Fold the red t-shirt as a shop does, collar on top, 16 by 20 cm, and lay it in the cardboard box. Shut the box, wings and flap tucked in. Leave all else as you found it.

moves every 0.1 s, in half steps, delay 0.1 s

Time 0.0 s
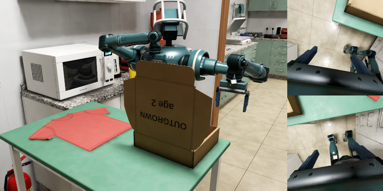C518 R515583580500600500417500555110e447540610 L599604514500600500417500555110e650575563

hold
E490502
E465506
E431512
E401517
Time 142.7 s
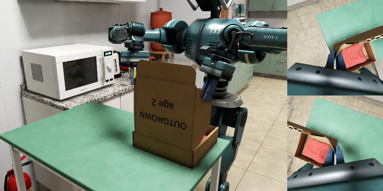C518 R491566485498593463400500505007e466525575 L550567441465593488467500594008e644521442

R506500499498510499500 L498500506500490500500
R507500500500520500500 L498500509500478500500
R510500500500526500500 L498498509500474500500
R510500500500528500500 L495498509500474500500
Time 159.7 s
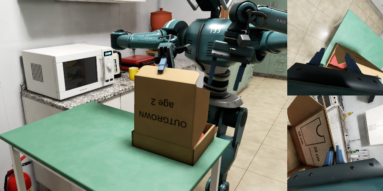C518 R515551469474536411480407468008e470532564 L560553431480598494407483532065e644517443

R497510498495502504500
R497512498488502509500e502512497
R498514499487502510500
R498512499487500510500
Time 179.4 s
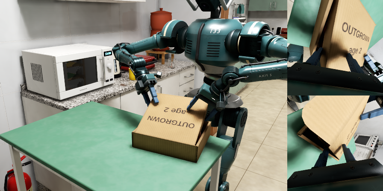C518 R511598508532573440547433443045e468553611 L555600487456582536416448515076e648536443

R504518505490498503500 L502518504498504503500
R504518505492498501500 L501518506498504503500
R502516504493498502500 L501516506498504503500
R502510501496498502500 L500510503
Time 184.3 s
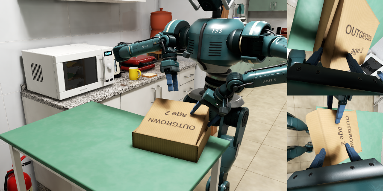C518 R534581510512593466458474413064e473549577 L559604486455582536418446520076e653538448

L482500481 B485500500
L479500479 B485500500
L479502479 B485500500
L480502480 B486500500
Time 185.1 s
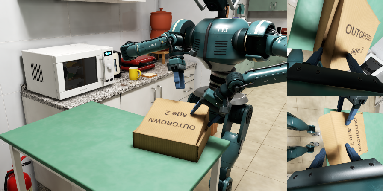C518 R543581519512593466458474413064e482549585 L559604486455582536418446520075e655538454

L490502490 B493500500
L493502492 B495500500
hold
hold
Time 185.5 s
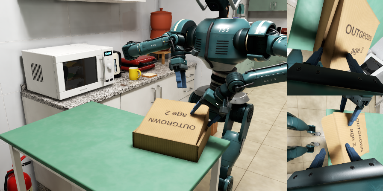C518 R544581521512593466458474413064e484549587 L559604486454582536418446520076e655539456

hold
hold
R504516495
R507532490
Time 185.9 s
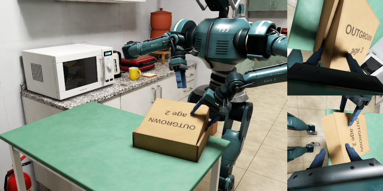C518 R544582520512593466458474413064e484549587 L559604486454582536418446520076e655539456

R509538489
R507538488
R506538489498500499500
R507536490
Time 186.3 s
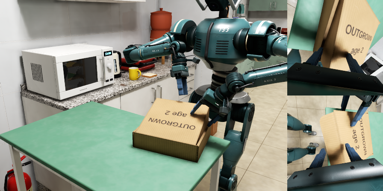C518 R546590518512593466458474413064e485554586 L559604486454582536418446520076e655539456

R505528491
R502520491 L500500500
R500516490
R500516493
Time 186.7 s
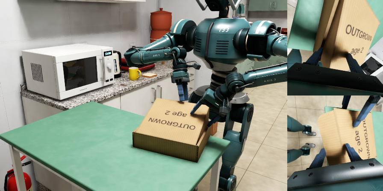C518 R546596516512593465458473413064e487557586 L559604486455582536418446520076e655539456

R501510496
hold
hold
L500486493
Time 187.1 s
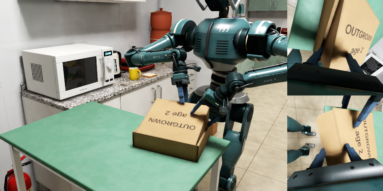C518 R546597515512593465458473413064e487558585 L559604486455582536418446520075e655539456

L504472485
L503466482
L503466482
L503468482
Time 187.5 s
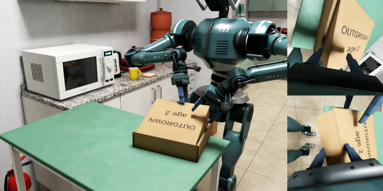C518 R547597515512593465458473413064e487558585 L560598483455582536418446520075e657536456

L501470483
L481484475494502495500
L459498468489504489500
L446504466487504487500
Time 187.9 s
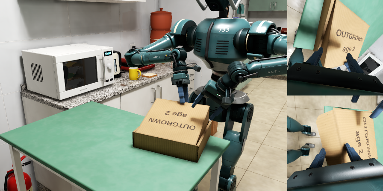C518 R547597515512593465458473413064e487558585 L556594478459585533417450523075e652535455

L446504466487504487500e423486489
L447504467485504486500
L446502466485504486500
L447502464487506487500
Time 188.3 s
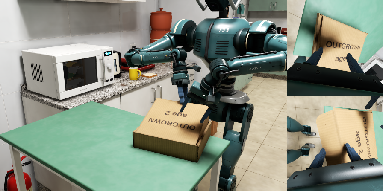C518 R547597515512593465458473413064e487558585 L544595470469592525413462531075e635533453

L447504464486506489500
L446516466484504488500
L444526464485504486500
L442530463485504486500
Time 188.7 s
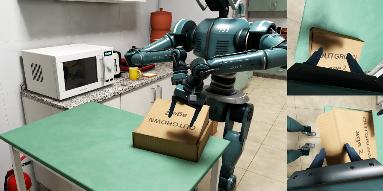C518 R547597515512593465458473413064e487558585 L532598462479596517411474538075e617533456

L444532462485506486500
L444532462484506485500e408506540
L446532466484504488500
L463532482487502490500
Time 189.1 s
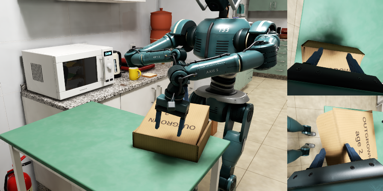C518 R547597515512593465458473413064e487558585 L518605454491599505411489544075e597535464

L486540499492500491500
L495542506496500492500
L494542508496500492500
L493542510495500494500
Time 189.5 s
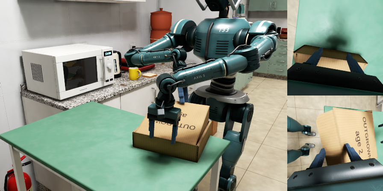C518 R547597515512593465458473413064e487558585 L517613455497600502410496544075e590540470

L495538509495500494500
L500526507
L502514507
L504510508
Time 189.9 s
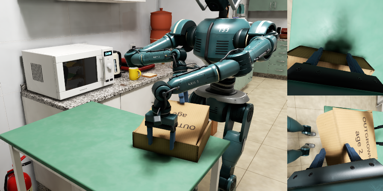C518 R547597515512593465458473413064e487558585 L517620457500600500410500544075e587543473

L502510507
L502506504
hold
hold
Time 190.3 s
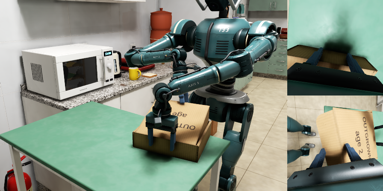C518 R547597515512593465458473413064e487558585 L517621458500600500410500544075e587544472

hold
R496502495503500500500
R494504488505500496500
R492504484507500498500
R493504487507500498500
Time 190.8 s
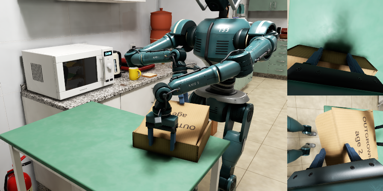C518 R546597514514594468457476413064e487557584 L517621458500600500410500544075e587544472

R493504487507500498500
R493504487505500496500
R494504488500500500500
R495506491496500502500
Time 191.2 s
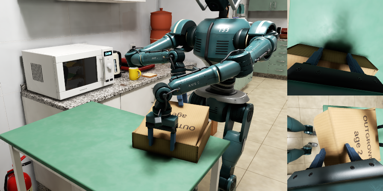C518 R544598511515595472457481412064e488557582 L517621457500600500410500544075e587544472

R496506492493500502500
R495506491492500504500
R495506491492500504500
R496508492495500504500
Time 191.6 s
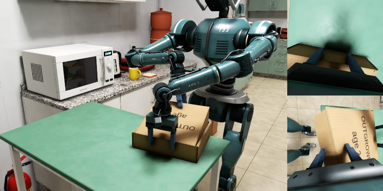C518 R544599509513594468458476413064e488558583 L517621457500600500410500544076e587544472

R495508491495500504500
R495506491493500502500
R493506490
R494506488
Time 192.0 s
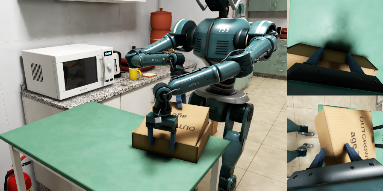C518 R543600508512593465458473413065e488559583 L517620457500600500410500543075e587544472

R494506488
R494506488
R493504490498502503500
R493504490
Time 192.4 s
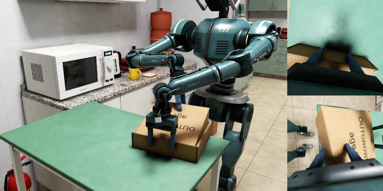C518 R542601506512593465458472414065e489559583 L517620457500600499410500544075e587544472

R493504490
R493504490497500500500
R493504490
R493504490
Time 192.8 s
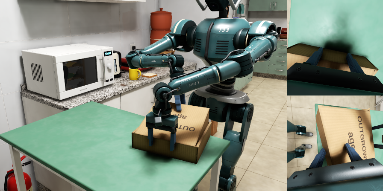C518 R542602505512593464458472414065e489559582 L517620457499600499410500544075e587544472

R495504491
hold
hold
R495502494
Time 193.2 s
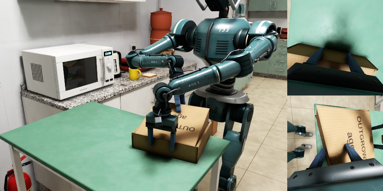C518 R541602504512593464458472414065e489559582 L517620457499600499410500544075e587544472

R495504491496500502500
R495504491
R495504491
R495504491
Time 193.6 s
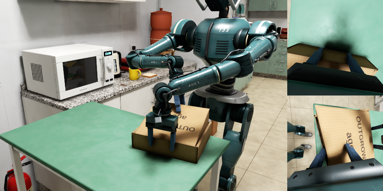C518 R541603504511593464458471414065e489559582 L517620457499600499410500544075e587544472

R495506491496500502500
R495508494495500504500
R498508496495500504500
R497508498493500502500
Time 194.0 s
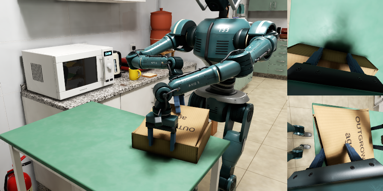C518 R541604503511592463458470414065e489560582 L517620457499600499410500544076e587544472

R497508498492500504500
R497506498
hold
hold
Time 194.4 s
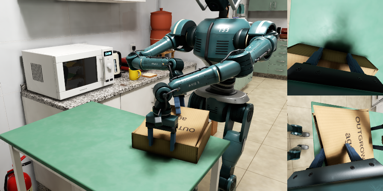C518 R541605503509591460459467415065e489561583 L517620457499600499410500544075e587544472

R498504496496502502500
R498506496
R497508498493500502500
R497508498493500502500
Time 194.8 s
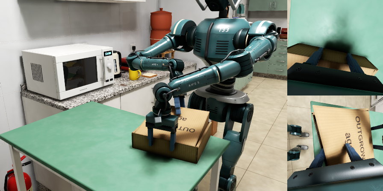C518 R541606503509591459459465416065e489562584 L517620457499600499410500544075e587544472

R497508498493500502500
R498508499493500502500
R498508499495500504500
R498506499495500504505
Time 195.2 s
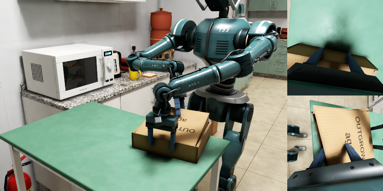C518 R541608504507589456460462417065e489563585 L517620457499600499410500544075e587544472

R498502499503500500500
R498500499511500496500
R498496499515502494500
R500498500516502492500
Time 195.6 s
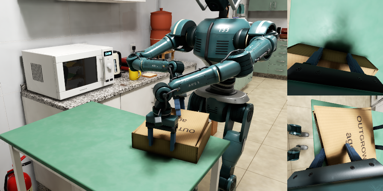C518 R541608504510592462458469415065e490562584 L517620457499600499410500544075e587544472

R500498500522500491500
R498496499528500494500
R498496499530502493500
R499496502530502493500
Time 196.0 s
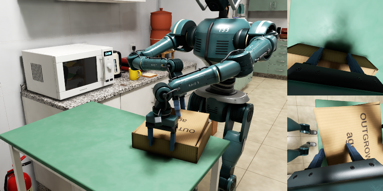C518 R541607504515597479457488411070e491559577 L517620457500600499410500544075e587544472

R499498502532500494500
R502498501532500494500
R502498501531500496500
R502500501529500495500
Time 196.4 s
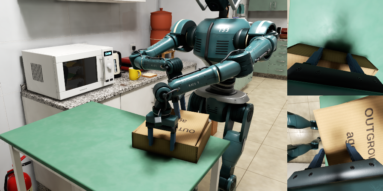C518 R541606505519598502456510411070e495557569 L517621458500600500410500544075e587544472

R500502500518500496500
R500500500
hold
hold
R500504497500498503480
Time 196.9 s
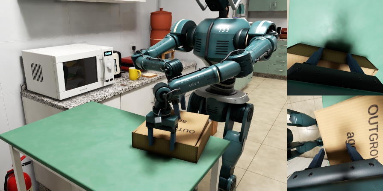C518 R541606505521597510457518412070e497556566 L517621458500600500410500544075e587544472

R498508496499498504500
R498510493498500503500
R496510495498500503500
R498510496499500504500
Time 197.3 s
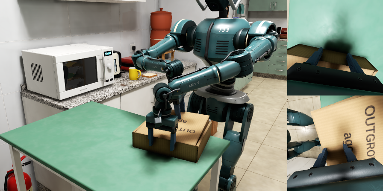C518 R541608504517598508457515411049e498556565 L517621458500600500410500544075e587544472

R496510495499500504500
R498512496495500506500e498494499
R500514497491500508500
R500514500491500508500
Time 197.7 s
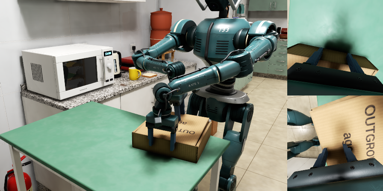C518 R541610503513599505456510411049e497556565 L517621458500600500410500544075e587544472

R500514500494500508500
R500514500495498506500
R500512500494500505500
R500510500495500504500
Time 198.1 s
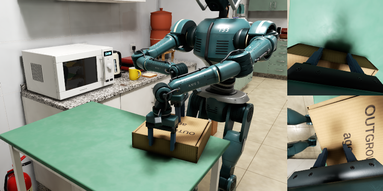C518 R541612503507600500456503410049e497556566 L517621458500600500410500544075e587544472

R500510500496500502500
R500510500496500505500
R500510500496500505500
hold
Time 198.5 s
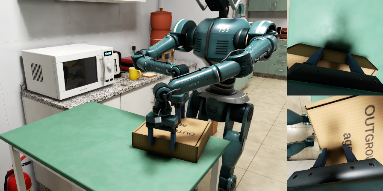C518 R541614503504600497456499410050e497557567 L517621458500600500410500544075e587544472

hold
hold
R500496500 L498496496
R500488500 L496492492
R500482500 L495490491
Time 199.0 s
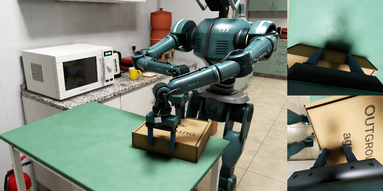C518 R541612503504600497456499410050e497557567 L517620457500600500410500544075e587543473

R499482502500500500530 L496486489
R496476502 L500468490
R492468504 L506450492e511464483
R491466505 L509440492
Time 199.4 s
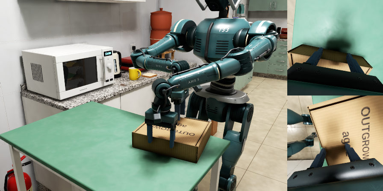C518 R540607503504600497456499410071e496554567 L517613455500600500410500544075e588539471

R491468505 L509442492
R493480502 L505464496
hold
R500500500 L500500500
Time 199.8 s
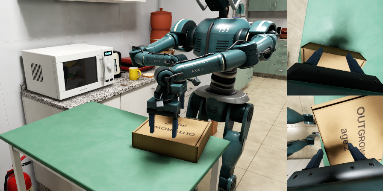C518 R538603504504600497456499410080e494552568 L518605454500600500410500544075e590535469

hold
R497498500 L503498500500500500504
R482484507498500496500 L524484501502500504500
R465470513496500492500 L548468504504500508500
R457464517495500491500 L559460505505500509500
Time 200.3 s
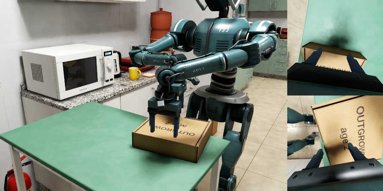C518 R534600506507600495456499410080e491551571 L523602454497600501410496544079e598532464

R457464517496500489500 L561460506505500509500
R457464517496500489500 L559462505505500509500
R457464517496500489500 L559460505505500509500e578472474
R457464517496500492500 L559460505505500509500e579476480
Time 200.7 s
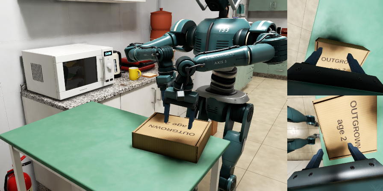C518 R525591509515598491456499410080e486549581 L536593456489599505411488544079e616526456

R457464517496500492500 L559460505504500508500
R457464517496500489500 L560462504504500508500
R457464517496500489500 L559460505507500508500
R457464517496500492500 L559460505507500508500
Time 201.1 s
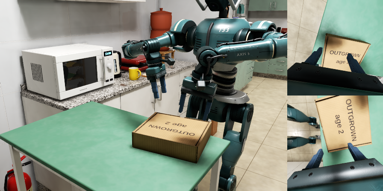C518 R516584513521597488456499410080e482546590 L548585457483598508412481543079e634524453

R459466514496500492500 L555464504505500509500
R475480509 L533478503
hold
R497502500500500500500
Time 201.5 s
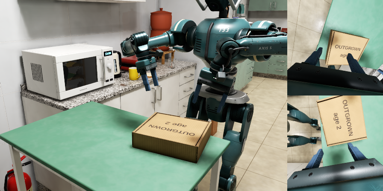C518 R510579515526596486456499410080e481545594 L557579458478597511413475543079e644523454

L500502500
R500500500
hold
hold
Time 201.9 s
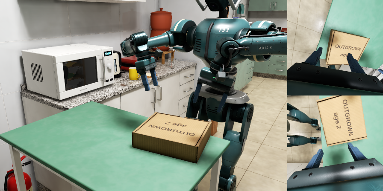C518 R510579515526596486456499410080e481545594 L557579458478597511413476543079e644523454

hold
hold
hold
hold
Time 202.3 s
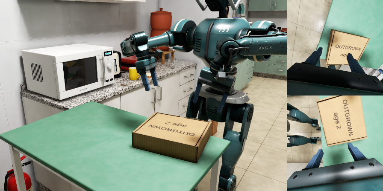C518 R509579515526596486456499410080e481545594 L557579458478597511413476543079e644523454

hold
hold
hold
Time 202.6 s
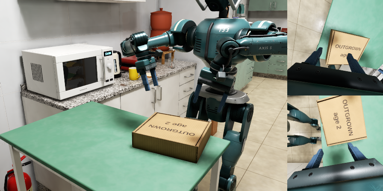C518 R510579515526596486456499410080e481545594 L557579458478597511413476543079e644523454

hold
hold
hold
hold
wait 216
done
